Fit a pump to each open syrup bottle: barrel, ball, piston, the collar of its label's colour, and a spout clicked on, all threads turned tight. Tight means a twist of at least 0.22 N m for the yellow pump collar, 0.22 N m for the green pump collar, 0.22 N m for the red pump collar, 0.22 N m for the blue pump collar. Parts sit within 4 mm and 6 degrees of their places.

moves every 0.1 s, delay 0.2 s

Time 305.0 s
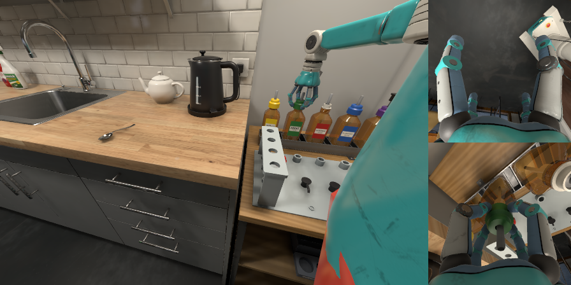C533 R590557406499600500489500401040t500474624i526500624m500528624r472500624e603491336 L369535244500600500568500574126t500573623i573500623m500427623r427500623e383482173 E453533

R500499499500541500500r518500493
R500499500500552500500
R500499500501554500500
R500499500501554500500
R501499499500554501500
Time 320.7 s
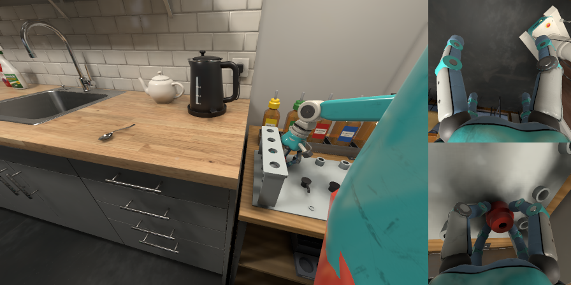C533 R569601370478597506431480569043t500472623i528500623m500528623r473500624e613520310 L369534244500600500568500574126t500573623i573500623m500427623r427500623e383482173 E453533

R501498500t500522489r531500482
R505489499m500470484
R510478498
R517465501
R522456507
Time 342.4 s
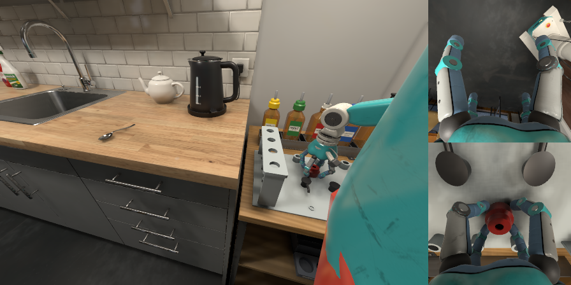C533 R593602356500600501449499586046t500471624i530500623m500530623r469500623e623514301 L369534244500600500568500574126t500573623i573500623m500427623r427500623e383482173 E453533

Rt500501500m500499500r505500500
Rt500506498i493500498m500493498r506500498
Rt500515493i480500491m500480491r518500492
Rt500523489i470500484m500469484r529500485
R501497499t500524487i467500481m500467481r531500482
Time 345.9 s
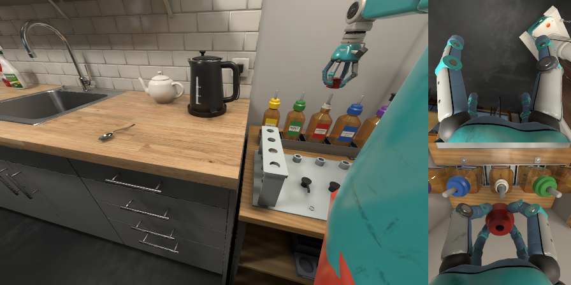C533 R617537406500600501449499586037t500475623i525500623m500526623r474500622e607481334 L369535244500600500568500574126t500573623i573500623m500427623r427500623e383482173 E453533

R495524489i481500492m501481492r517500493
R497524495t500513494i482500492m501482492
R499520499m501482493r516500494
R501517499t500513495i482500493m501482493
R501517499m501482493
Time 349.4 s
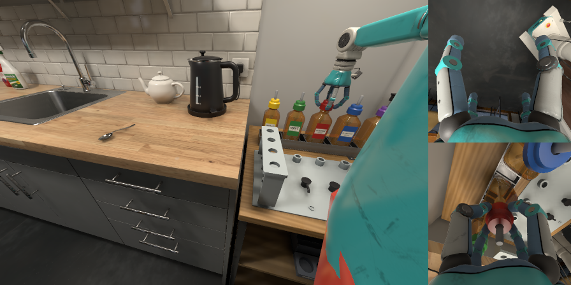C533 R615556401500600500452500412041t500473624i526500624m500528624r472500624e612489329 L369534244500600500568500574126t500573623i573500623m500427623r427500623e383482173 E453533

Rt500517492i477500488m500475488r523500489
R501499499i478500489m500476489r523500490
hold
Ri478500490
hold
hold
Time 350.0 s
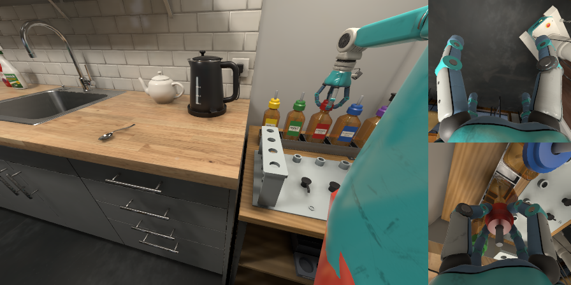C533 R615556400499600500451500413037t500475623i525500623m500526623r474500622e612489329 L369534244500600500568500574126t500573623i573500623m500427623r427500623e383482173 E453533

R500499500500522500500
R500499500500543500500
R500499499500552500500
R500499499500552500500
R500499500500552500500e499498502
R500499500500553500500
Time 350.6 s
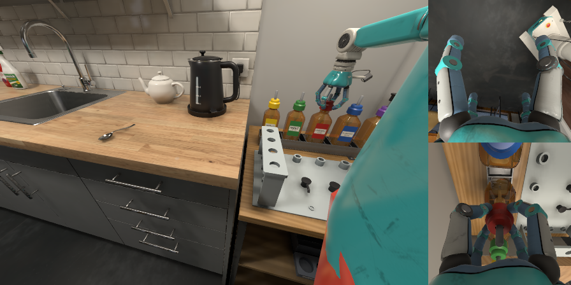C533 R615556400500600500410500456037t500475623i525500623m500526623r474500622e612489329 L369534244500600500568500574126t500573623i573500623m500427623r427500623e383482173 E453533

R500499500500553500500
R500499500500552500500
R500499500500553500500
R500499500500553500500
R500499499500553500500
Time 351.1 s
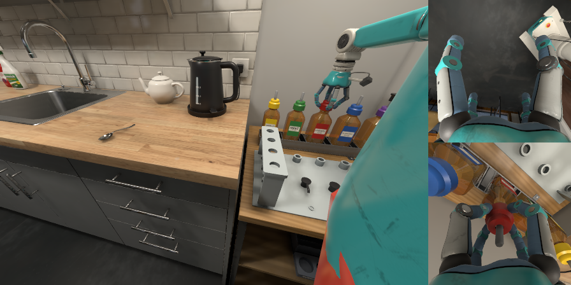C533 R615556401500600500413500549037t500475623i525500623m500526623r474500622e611489329 L369535244500600500568500574126t500573623i573500623m500427623r427500623e383482173 E453533

R500499499501552500500
R500499500501552501500
R501499500500553501500e499499501
R501499500500553500500
R500499500500553500500
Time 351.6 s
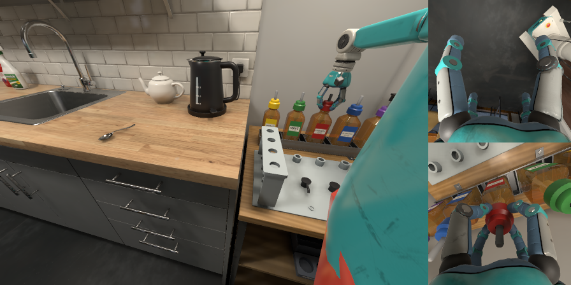C533 R614556401500600500491500600037t500475623i525500623m500526623r474500622e612490329 L369535244500600500568500574126t500573623i573500623m500427623r427500623e383482174 E453533

R500499499500553500500
R500499499500553501500
R500499500500552501500
R500499500500552500500
R500499499500553500500
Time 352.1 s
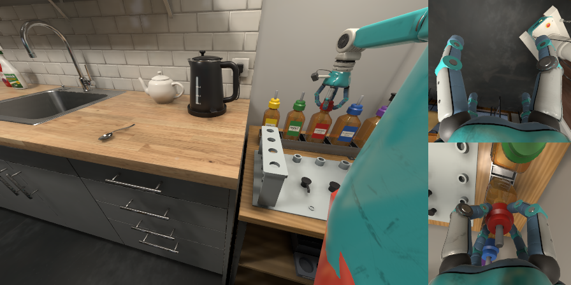C533 R614556401500600500578500563037t500475623i525500623m500526623r474500622e611490329 L369534244500600500568500574126t500573623i573500623m500427623r427500623e383482173 E453533

R500499499500553500500
R500499499500553500500e500498501
R500499500501552500500
R500499500501552500500
R500499499500553500500t500512495i483501493m499482492r517501493
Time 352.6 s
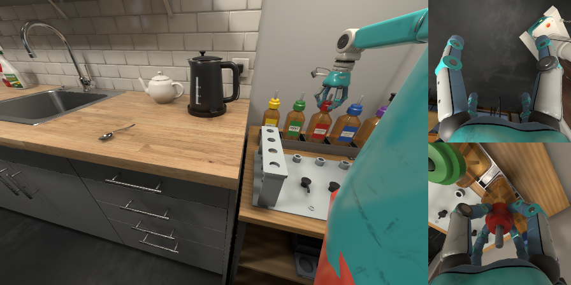C533 R614557401500600500596500471037t500475623i525500623m500526623r474500622e611491329 L369535244500600500568500574126t500573623i573500623m500427623r427500623e383482173 E453533

R500499499500553501500t500504498i494500498m500493498r506500498
R500499500500545501500t500499500i501500500m500501500r499500500
R500499499500509500500t500498500i502500500m500502500r498500500
R500500499500469500500t500497500i503500500m500503500r497500500
R501499500500449500500t500496500i503500500m500504500r496500500
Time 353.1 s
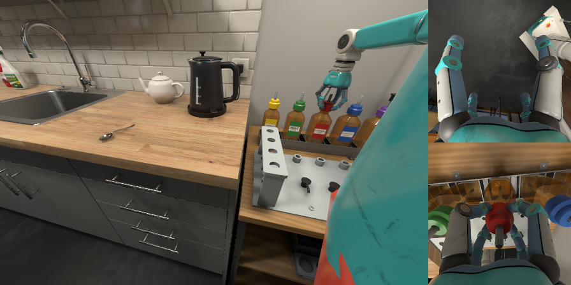C533 R614557401499600500541500409040t500474623i527500623m500527623r473500623e611491329 L369535244500600500568500574126t500573623i573500623m500427623r427500623e383482173 E453533

R501499500500446500500t500494500i505500500m500505500r494500500
R501499499500446499500t500496500r496500500
R500499499500445500500
R501498500500445500500e500497500
R501499500500446500500
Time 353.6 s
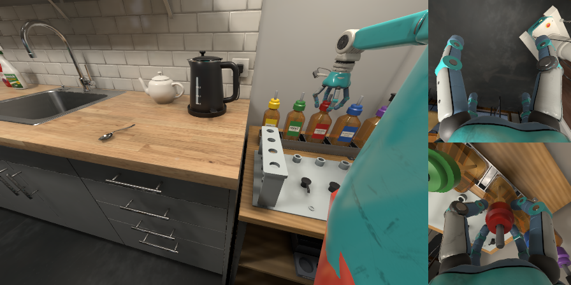C533 R614557400500600500597500477052t500467623i532500623m500533623r467500623e611491329 L369535244500600500568500574126t500573623i573500623m500427623r427500623e383482173 E453533

R500499500500446500500
R500499499500446500500
R501499499500446500500
R501499500500446500500
R500499500500446500500
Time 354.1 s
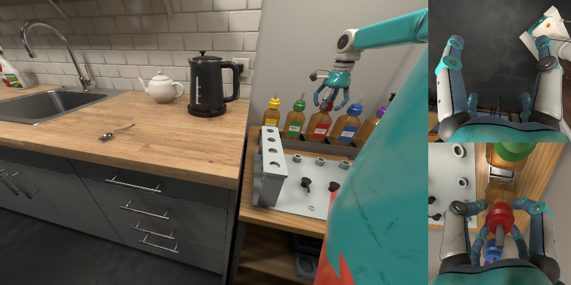C533 R614557400500600500571500570053t500467623i533500623m500533623r467500623e611490329 L369534244500600500568500574126t500573623i573500623m500427623r427500623e383482173 E453533

R500499499500445500500
R500499499500445500500e501496500
R501498499500446500500
R501498500500446500500
R500499500500446500500
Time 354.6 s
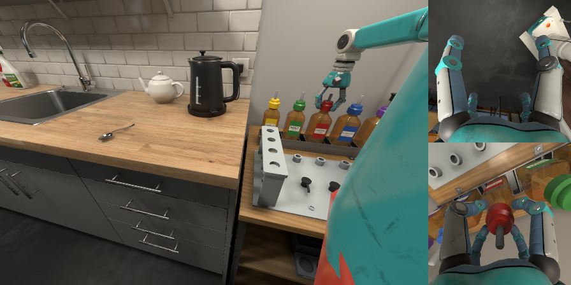C533 R614556401500600500478500598053t500467623i533500623m500533623r467500623e611490329 L369534244500600500568500574126t500573623i573500623m500427623r427500623e383482173 E453533

R500499500500445500500
R500499499500445500500
R501499499500446500500
R501499499500446499500
R500499500500446499500
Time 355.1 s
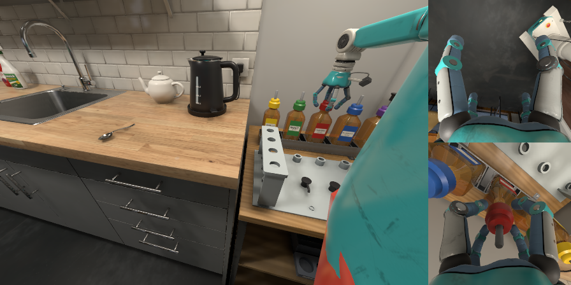C533 R614556401500600500406500533053t500467623i533500623m500533623r467500623e611489329 L369534244500600500568500574126t500573623i573500623m500427623r427500623e383482173 E453533

R500499500500446500500
R500499499500445500500
R501499499500445500500t500504500i496500500m500496500r503500500e501496499
R501499500500446500500t500505500i495500500m500495500r504500500
R500498500500450500500t500505500i495500500m500495500
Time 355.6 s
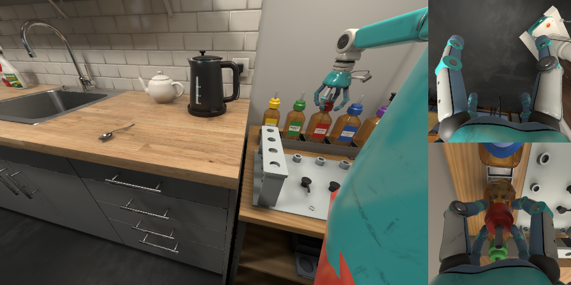C533 R614556400500600500422500438053t500467623i533500623m500533623r467500623e612490329 L369534244500600500568500574126t500573623i573500623m500427623r427500623e383482173 E453533

R500499500500468500500t500505500i495500500m500495500r504500500
R501499500500488500500t500501500i495500500m500495500r504500500
R500499499t500499500i495500500m500495500r504500500
Rt500499500i497500500m500499500r504500501
Rt500507498i492500497m500493497r507500498
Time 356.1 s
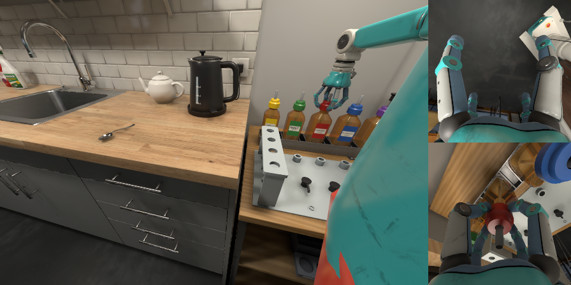C533 R615557401500600500469500405041t500472623i527500623m500527623r472500623e611489330 L369534244500600500568500574126t500573623i573500623m500427623r427500623e383482173 E453533

R500499500500504500500t500514495i483500493m500484493r516500494
R501499500500522500500t500518493i476500488m500477489r523500489
R500499500501542500500
R500499500501552500500
R500498499500554501500r521500490
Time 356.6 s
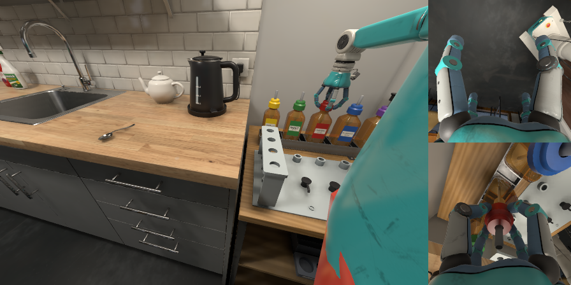C533 R615557401500600500449500414037t500474623i525500623m500525622r474500623e611489329 L369534244500600500568500574126t500573623i573500623m500427623r427500623e383482173 E453533

R500498500500555501500
R500499500500555500500
R500499500500555500500
R500498499500554501500e500497501
R501498499500554501500
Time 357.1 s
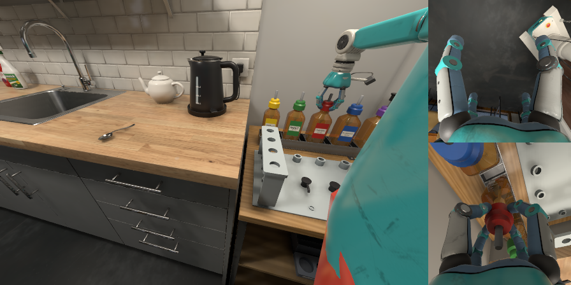C533 R614557401500600500400500497037t500474623i525500623m500525622r474500623e612490329 L369534244500600500568500574126t500573623i573500623m500427623r427500623e383482173 E453533

R501499500500555500500
R500498500500555500500
R500498499500554500500
R500499500501554500500
R500498499501555500500
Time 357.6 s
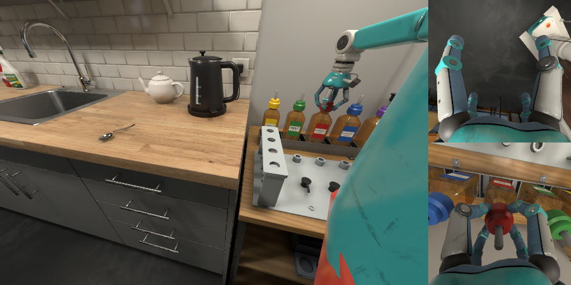C533 R615557401500600500444500583037t500474623i525500623m500525622r474500623e611490330 L369534244500600500568500574126t500573623i573500623m500427623r427500623e383482173 E453533

R500498499500555501500
R500499500500554501500
R500499500500554500500
R500498499500555500500e500498501
R500498499501555500500t500516493i478501490r521501490
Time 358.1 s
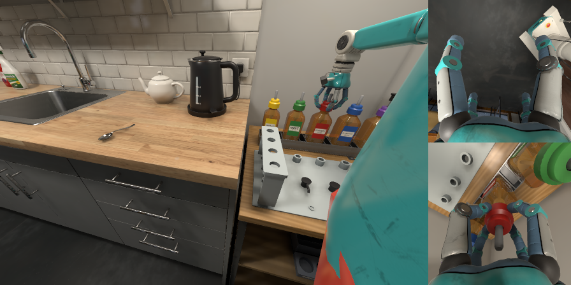C533 R614557401500600500540500592037t500474623i525500623m500525622r474500623e611491329 L369534244500600500568500574126t500573623i573500623m500427623r427500623e383482173 E453533

R501499500501554500500
R501499499500554501500i478501490r521501490
R500499499500555501500i478501490r521501491
R500499500500555500500i478501490r521501491
R500499499500554500500i478501490r521501491
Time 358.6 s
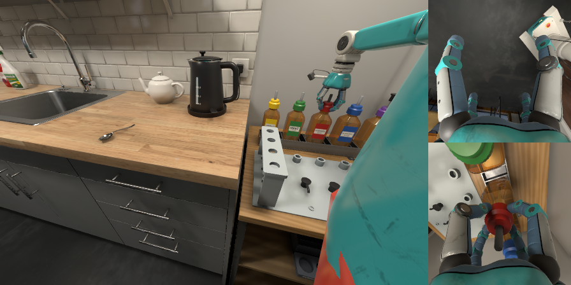C533 R615558401499600500599501514037t500474623i525500623m500525622r474500623e611491329 L369535244500600500568500574126t500573623i573500623m500427623r427500623e383482173 E453533

R500499499500554500500i478502490r521502491
R500499499500555500500t500512495i483501493m500483493r516501493e501498500
R500499500500555500500t500504498i494500498m500494498r506500498
R500499500500547500500t500499500i501500500m500501500r499500500
R500499500500510500500t500498500i502500500m500502500r498500500
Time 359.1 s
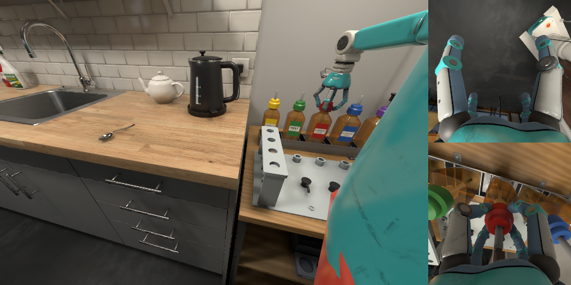C533 R615557401500600500565500424037t500474623i525500623m500525622r474500623e611491329 L369534244500600500568500574126t500573623i573500623m500427623r427500623e383482173 E453533

R500499499500469500500t500497500i503500500m500503500r497500500
R500499499500449500500t500496500i503500500m500504500r496500500
R500498499500446500500t500495500i506500500m500505500r495500500
R501498500500446500500i506500500m500505500
R501499500500446500500t500498500i504500500
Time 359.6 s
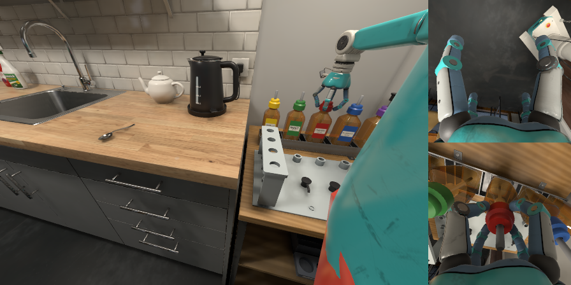C533 R614557401500600500581500441046t500470623i530500623m500529623r470500623e611491329 L369534244500600500568500574126t500573623i573500623m500427623r427500623e383482173 E453533

R501499500500446500500i501500500
R500499499500445500500
R500499499500445500500
R501499500500446500500
R501499500500446500500e499496502
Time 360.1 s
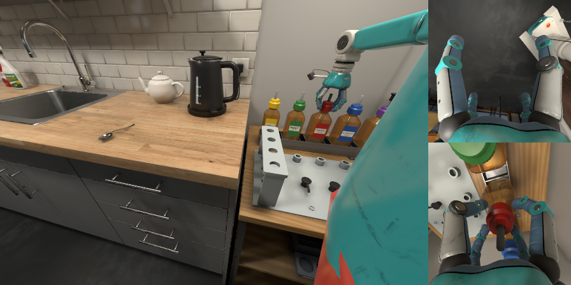C533 R614557401500600500593500537053t500467623i534500623m500533623r467500623e611491329 L369534244500600500568500574126t500573623i573500623m500427623r427500623e383482173 E453533

R500499499500445500500
R500498499500445499500
R501499499500446500500
R501499500500446500500
R500499500500446500500
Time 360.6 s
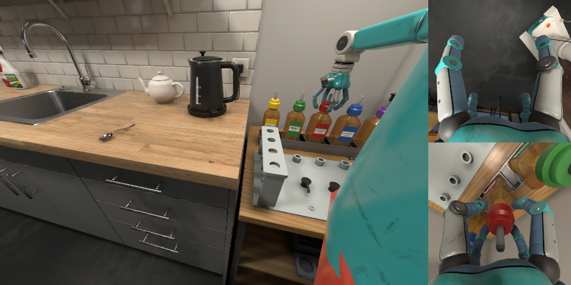C533 R614557401500600500518500598053t500467623i534500623m500533623r467500623e611490329 L369535244500600500568500574126t500573623i573500623m500427623r427500623e383482173 E453533

R500499499500445500500
R500499499500445500500
R501499499500446499500
R501499500500446499500
R501498500500445500500
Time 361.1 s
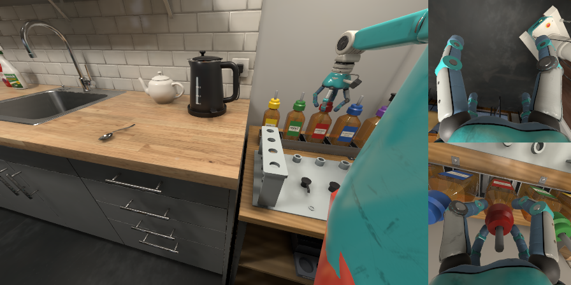C533 R614558401500600500426500568053t500467623i534500623m500533623r467500623e611490329 L369535244500600500568500574126t500573623i573500623m500427623r427500623e383482173 E453533

R500499500500445500500
R500499499500446500500
R500499499500446500500e501496499
R501499500500446500500
R501498500500445499500t500504500i496500500m500497500r503500500
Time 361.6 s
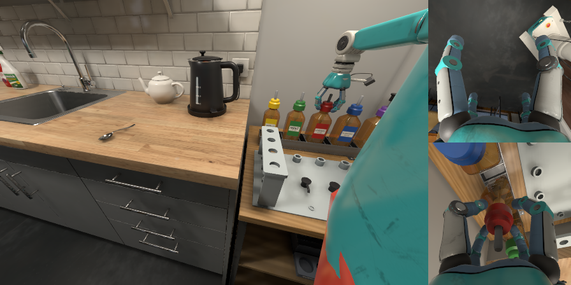C533 R614558400500600500403500474053t500467623i534500623m500533623r467500623e611490329 L369535244500600500568500574126t500573623i573500623m500427623r427500623e383482173 E453533

R500499499500445499500i495500500m500496500r504500500
R500499499500449500500t500505500i495500500r504500500
R500499500500468500500t500504500i495500500m500496500r504500500
Rt500504500i495500500m500496500r504500500
Rt500499500i495500500m500496500r504500500
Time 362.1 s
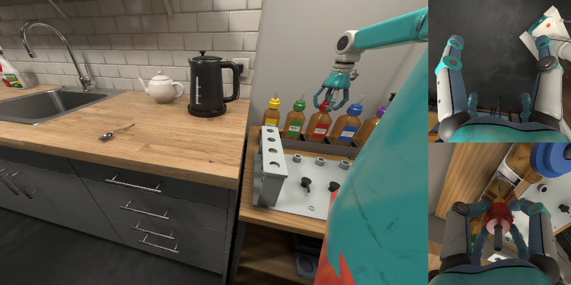C533 R614557401500600500465500406045t500471623i529500623m500530623r471500623e612490329 L369534244500600500568500574126t500573623i573500623m500427623r427500623e383482173 E453533

Ri499500500m500496500r504500500
R501499499500504500500m500496500r499500500
R501499499500522501500t500501500i498500499m500501500r501500500
R501499499500542501500t500507498i489500496m500492497r509500497
R500499500500552500500t500513496i481500492m500484493r519500493
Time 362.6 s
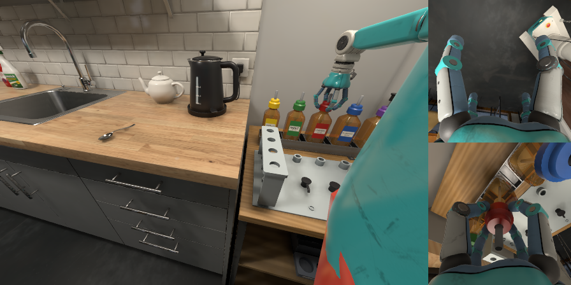C533 R614557401500600500463500407042t500471623i527500624m500526623r472500623e611490330 L369534244500600500568500574126t500573623i573500623m500427623r427500623e383482173 E453533

R500499500500554500500t500517494i476500489m500477490r524500489
R500499500500555500500t500515494m500479490
R500499500500555500500e499498501
R500498500500555500500
R501498500500555500500
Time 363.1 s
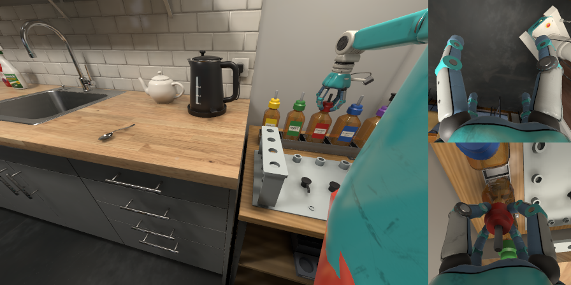C533 R614558401500600500403500477037t500474623i525500623m500524622r474500623e611490329 L369534244500600500568500574126t500573623i573500623m500427623r427500623e383482173 E453533

R501499500500554501500
R500499499501554500500
R500499499501555500500
R501498500500554501500
R501498500500554501500
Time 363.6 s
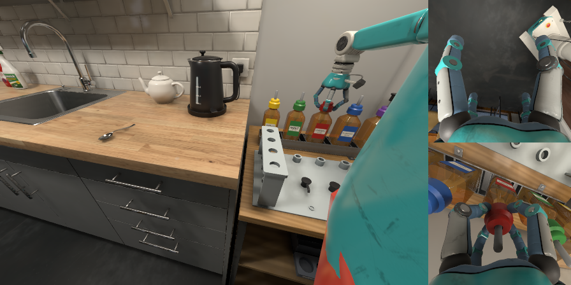C533 R614558401501600500429500570037t500474623i525500623m500524622r474500623e611490330 L369534244500600500568500574126t500573623i573500623m500427623r427500623e383482173 E453533

R500499499500555500500
R500498499500555500500e500499501
R500498499500554501500
R500499500501554500500
R500499500500555500500
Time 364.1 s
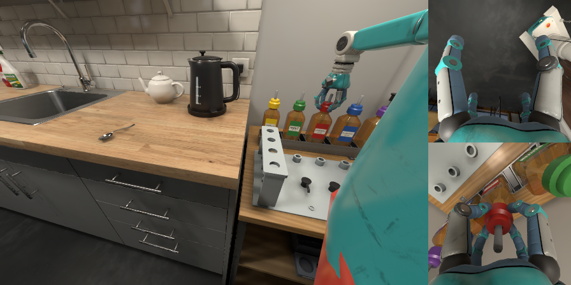C533 R614558401500600500521500598037t500474623i525500623m500524622r474500623e611491330 L369534244500600500568500574126t500573623i573500623m500427623r427500623e383482173 E453533

R500499499500555501500
R500499499500554501500
R500499499500554500500e501497499
R500499500500555500500
R500499500500555500500
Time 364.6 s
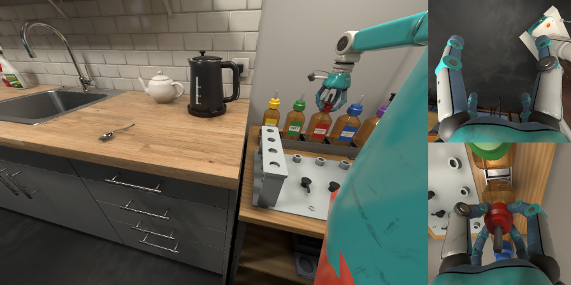C533 R615558401499600500594501534037t500474623i525500623m500524622r474500623e611492329 L369534244500600500568500574126t500573623i573500623m500427623r427500623e383482173 E453533

R500499500501554500500
R500499499501554500500
R500499499500555500500t500511496i482500493m500485494r518500493
R500499500500555501500t500504498i494500498m500495498r506500498
R500499500500547500500t500499500i501500500m500501500r499500500
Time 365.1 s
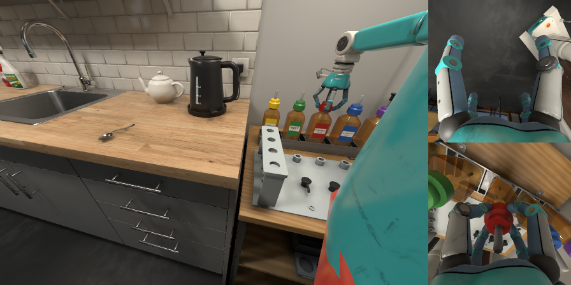C533 R614558401500600501579500439037t500474623i525500623m500524622r474500623e611491329 L369534244500600500568500574126t500573623i573500623m500427623r427500623e383482173 E453533

R500499500500510500500t500498500i502500500m500502500r498500500
R500499500500470500500t500497500i503500500m500503500r497500500
R500499500500449500500t500496500i504500500m500504500r496500500
R500499499500446500500t500496500i506500500m500506500r495500500
R500498499500446500500i506500499
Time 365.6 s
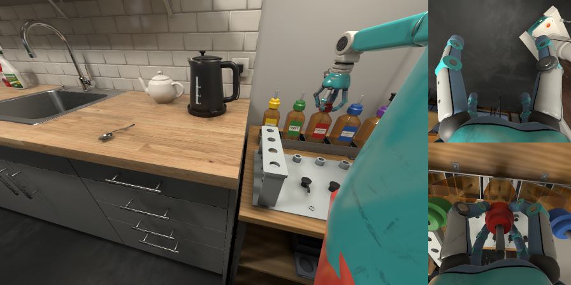C533 R614558401500600500567500426043t500471623i528500623m500527622r471500623e611492329 L369534244500600500568500574126t500573623i573500623m500427623r427500623e383482173 E453533

R501498500500446500500i503500500m500503501
R501499500500445500500e499496502
R501499499500445500500
R501499499500446500500m500501500
R501499499500446500500
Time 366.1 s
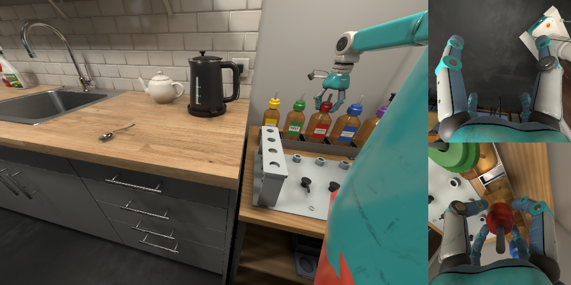C533 R614558401500600500598500518052t500467623i534500623m500533623r467500623e611492330 L369535244500600500568500574126t500573623i573500623m500427623r427500623e383482173 E453533

R500499500500446500500
R500499500500446500500
R500499499500445499500
R501499499500445499500
R501498500500445500500
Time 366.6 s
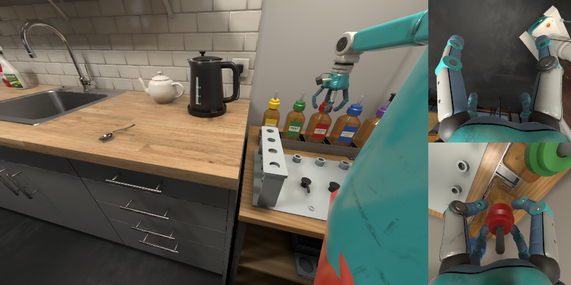C533 R614558401500600500538500593053t500467623i533500623m500533623r467500623e611491330 L369535244500600500568500574126t500573623i573500623m500427623r427500623e383482173 E453533

R500498500500446500500
R500499499500446500500
R501499499500446500500
R501499500500446500500
R500499500500446500500e500496501
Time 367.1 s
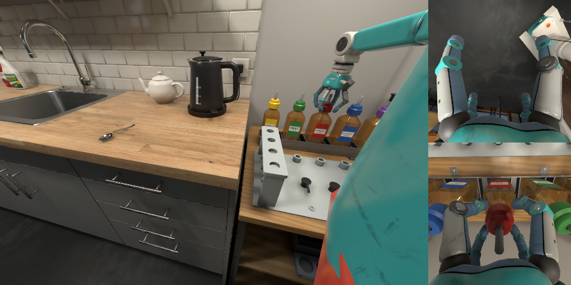C533 R614558401500600500442500581053t500467623i533500623m500534623r467500623e611491329 L369535244500600500568500574126t500573623i573500623m500427623r427500623e383482173 E453533

R500499499500445499500
R500498499500445499500
R501499499500446500500
R501499500500446500500
R500499500500446500500
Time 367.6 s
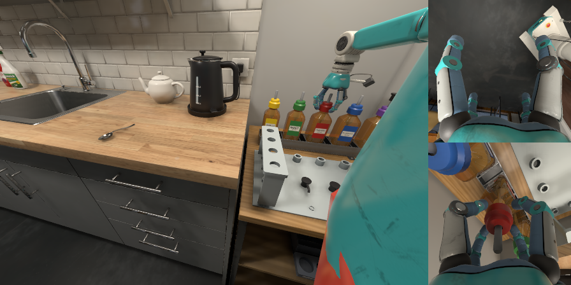C533 R614558401500600500400500493053t500467623i533500623m500534623r467500623e611490330 L369534244500600500568500574126t500573623i573500623m500427623r427500623e383482173 E453533

R500499500500445500500t500504500i496500500m500496500r504500500
R501499499500446500500i495500500m500495500r505500500
R501499499500449500500t500504500i495500500m500495500
R500499499500468500500t500504500i495500500m500495500r505500500
R500499500500488500500t500504500i495500500m500495500r505500500
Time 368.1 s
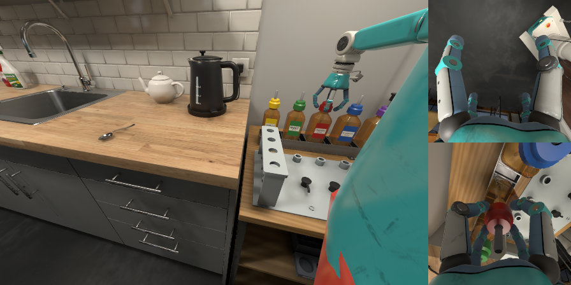C533 R615558401500600500452500412046t500470623i530500623m500530623r470500623e611490330 L369534244500600500568500574126t500573623i573500623m500427623r427500623e383482173 E453533

Rt500499500i495500500m500495500r505500500
Ri499500500m500495500r500500499
Rt500506498i492500497m500492497r509500497
R500499499500504500500t500513496i483500493m500484493r517500493
R500499500500522500500t500518493i476500488m500477488r524500489
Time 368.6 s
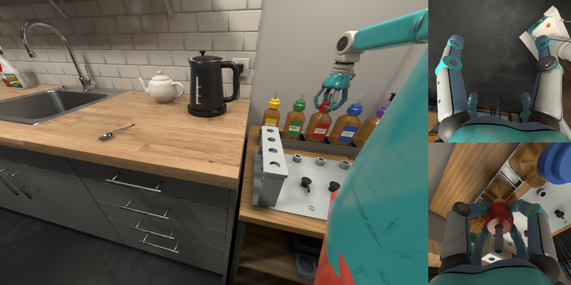C533 R614558401500600500470500405042t500471623i527500624m500526624r473500623e611490330 L369534244500600500568500574126t500573623i573500623m500427623r427500623e383482173 E453533

R501499500500541500500i477500489m500478489
R501499500500551500500e499497501
R500498500500553500500i478500490
R500498500500553500500
R500498499500553500500
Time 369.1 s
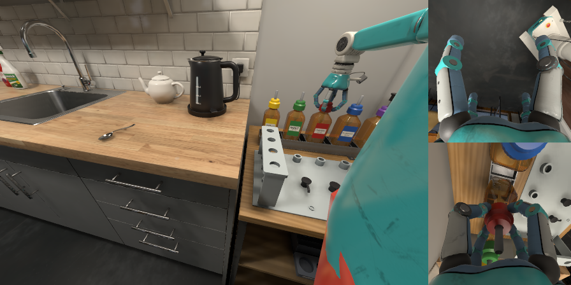C533 R615558401500600500421500439037t500474623i525500622m500524623r474500623e611490330 L369534244500600500568500574126t500573623i573500623m500427623r427500623e383482173 E453533

R501498499500553500500
R501498500500553500500
R500498500501553500500
R500499500501553500500
R500498499500553501500
